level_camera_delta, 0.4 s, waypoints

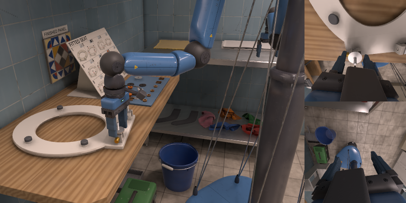R 657 398 1471, 0 100 0, 100 0 -1, 94. L -122 446 748, 0 100 0, 42 0 91, 54. Base. Camera 509, -1 42 91, 100 2 0

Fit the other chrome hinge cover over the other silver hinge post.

R500500500 L500481502500500500500 B500500500
